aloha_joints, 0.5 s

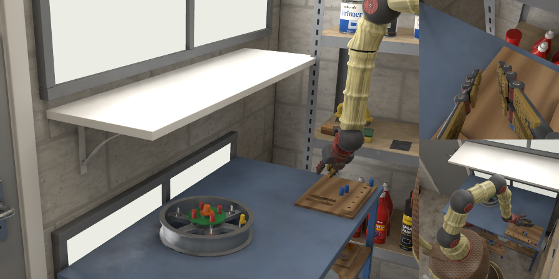R joints 29 40 53 83 -147 45 -2, 512 -388 76, 36 -64 -67, -88 -48 -1, 28. Torso joints 410. Base. Camera 172 1495 819, 36 -87 -32, -92 -39 2
[0.504, 0.703, 0.934, 1.447, -2.560, 0.787, -0.027, 0.21, 0.410, 0.000, 0.000, 0.000]

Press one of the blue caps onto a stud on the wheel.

[0.386, 0.734, 0.861, 1.467, -2.083, 0.792, -0.077, 0.21, 0.410, 0.000, 0.000, 0.000]
